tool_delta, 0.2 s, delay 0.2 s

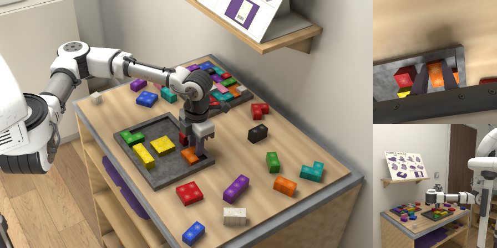R 28 912 947, -1 100 -1, 54 0 -84, 26. Base. Camera 953, 0 65 76, 100 0 0

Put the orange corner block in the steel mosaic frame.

R500500503500500500515 B500500500
